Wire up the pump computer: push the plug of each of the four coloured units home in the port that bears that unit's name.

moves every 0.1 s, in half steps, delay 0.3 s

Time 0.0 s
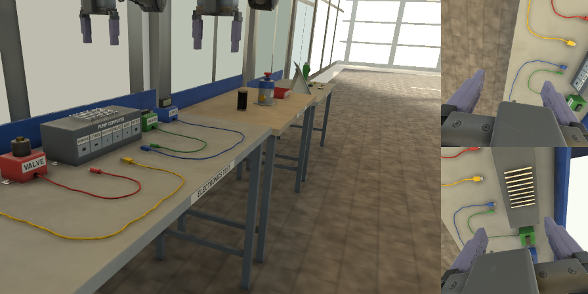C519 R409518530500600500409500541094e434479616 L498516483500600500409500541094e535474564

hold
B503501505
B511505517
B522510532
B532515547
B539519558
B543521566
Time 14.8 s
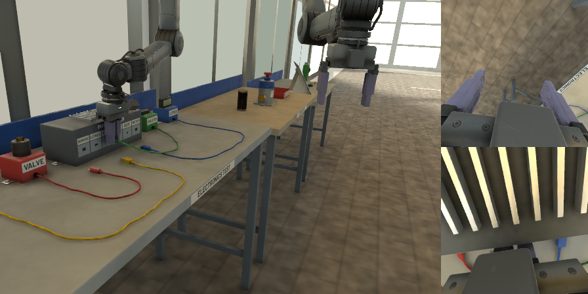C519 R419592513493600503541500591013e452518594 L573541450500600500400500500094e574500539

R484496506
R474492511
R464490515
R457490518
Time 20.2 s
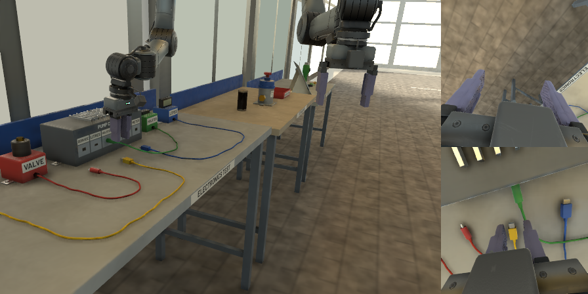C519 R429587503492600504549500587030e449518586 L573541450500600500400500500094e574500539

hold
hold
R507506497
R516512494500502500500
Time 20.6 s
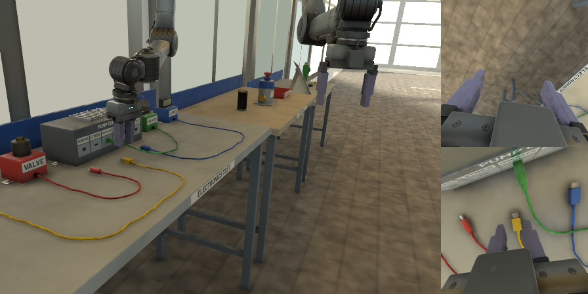C519 R432588499493600505552500586030e450517581 L573541450500600500400500500094e574500539

R519530493e513498492
R513546494500502500500
R507548497
R502540497
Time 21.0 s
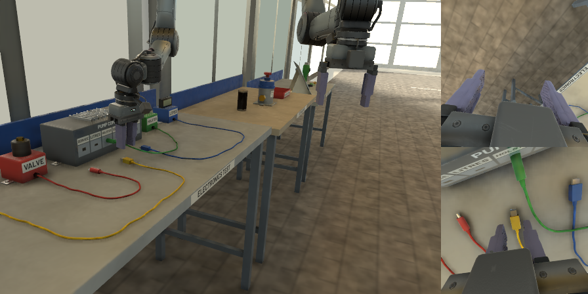C519 R435591498493600505552500585030e452517580 L573541450500600500400500500094e574500539

R500530500
R500522500
R500512500
hold
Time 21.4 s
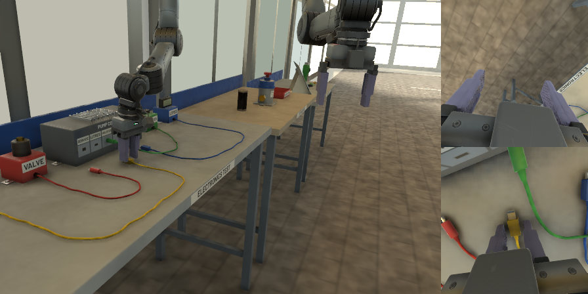C519 R436600497493600505553500585030e455517577 L573541450500600500400500500094e574500539

hold
R502500501500500500470
hold
R500500500
hold
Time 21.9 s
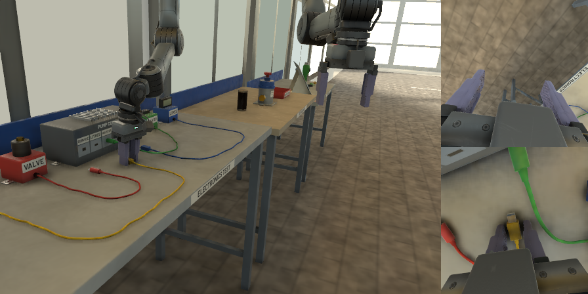C519 R435602497493600505553500585030e455516576 L573541450500600500400500500094e574500539

hold
hold
hold
hold
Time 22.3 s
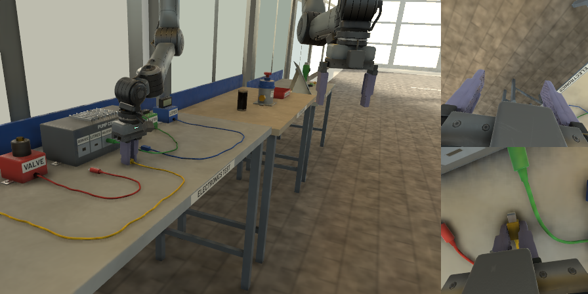C519 R436602497493600505553500585017e456516576 L573541450500600500400500500094e574500539

R500486500
R499468502500498500500
R500444507500496500500
R504430519500494500500
R513450554500492500500
R521480585500492500500
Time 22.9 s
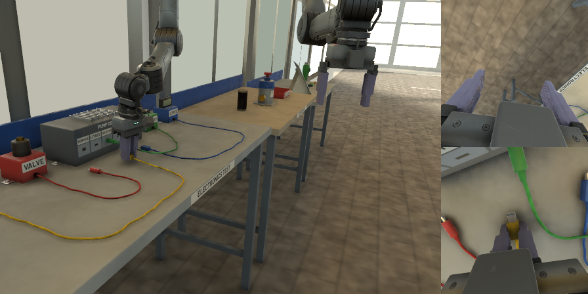C519 R436595498492600504552500586017e453517579 L573541450500600500400500500094e574500539

R526498603503494499500
R526500603503494499500
R523500601500494500500
R523502601500492500500
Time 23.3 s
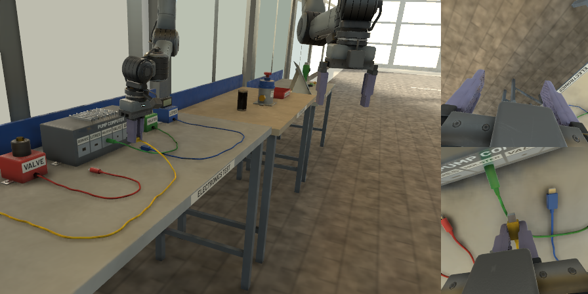C519 R440588514492600504547500588017e450518597 L573541450500600500400500500094e574499539

R519506599500492500500
R512510589500494500500
R493518562e523480556
R474522533
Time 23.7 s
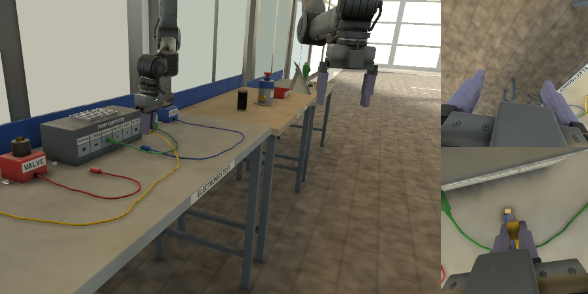C519 R444588533492600503542500591017e450515614 L573541450500600500400500500094e574499539

R467514514
R476506511
R486502507
hold
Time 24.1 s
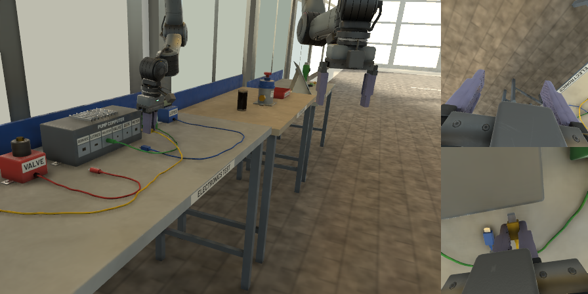C519 R440592545492600503541500591017e457511627 L573541450500600500400500500094e574500539

hold
hold
hold
R494498501
R488498504
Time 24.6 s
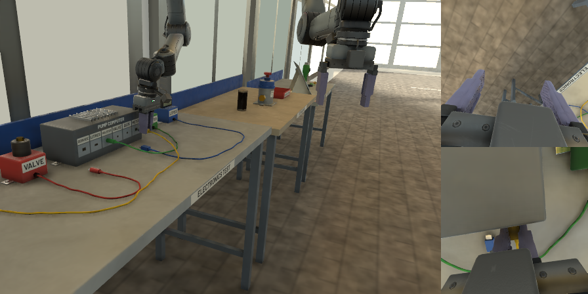C519 R439592546492600503541500591017e458510627 L573541450500600500400500500094e574500539

R484500506
R483500508502500501500
R479498510
R470496514503500507500
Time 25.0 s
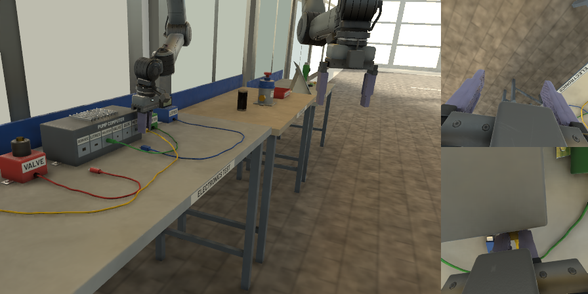C519 R436592547492600503541500591017e459510627 L573541450500600500400500500094e574500539

R463494517
R454492520505502510500
R457490518
hold
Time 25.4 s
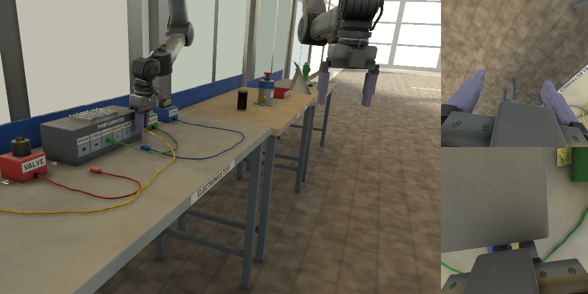C519 R434592548492600504540500592017e460510628 L574541450500600500400500500094e574500539

R472494513503502507500
R484496506501502503500
R493498503500500500500
R500498500500500500500
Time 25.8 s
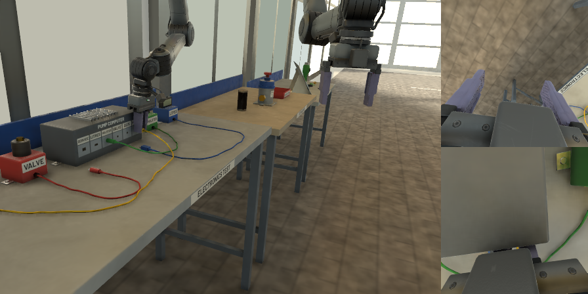C519 R434592548491600504540500592017e460510628 L574541450500600500400500500094e574500539

R503500499
hold
hold
hold
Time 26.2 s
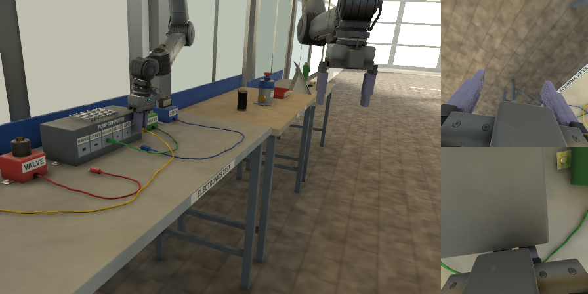C519 R434592548492600503541500591017e461510628 L572541450500600500400500500094e574500539

hold
R503500499501500498513
hold
hold
hold
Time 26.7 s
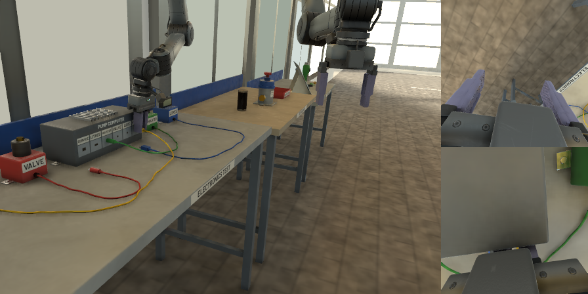C519 R434592548492600504540500591017e461510628 L573541450500600500400500500094e574500539

hold
hold
hold
hold
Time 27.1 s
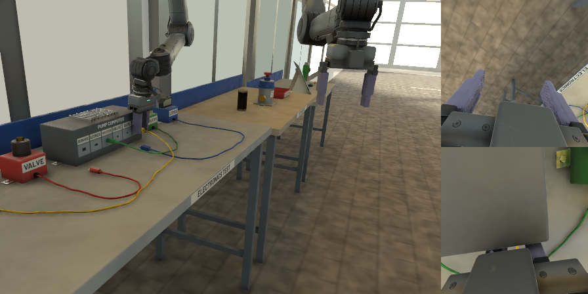C519 R434592548492600504540499591030e461510627 L573541450500600500400500500094e574500539

R504484498500502500500
R512466493500504500500
R519448479499508502500
R526446464500510500500
R519482441500512500500
R511524424500512500500
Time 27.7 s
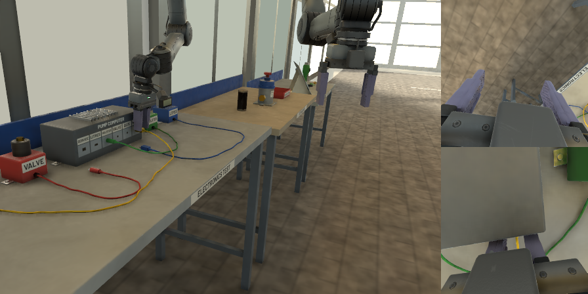C519 R435589547492600504542499591030e458510628 L573541450500600500400500500094e574500539

R509532432
R505520456500504500500
R500510481
hold
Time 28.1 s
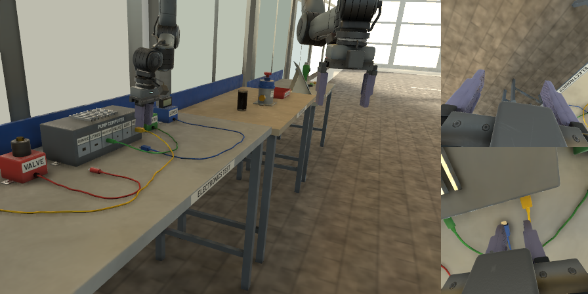C519 R439585535492600504549500587030e448514619 L573541450500600500400500500094e574500539

R500500500
hold
hold
hold
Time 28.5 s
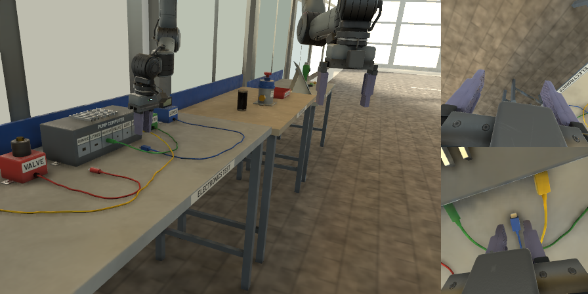C519 R440588529492600505551500586030e450516612 L573541450500600500400500500094e574500539

R508506495
R513514492
R514530490
R513544492
R509548497
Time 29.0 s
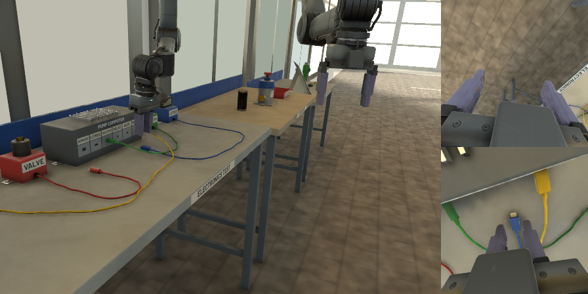C519 R441589528492600505551500586030e450516611 L573541450500600500400500500094e574500539

R503540499
R498530499
R500522500
R500512500
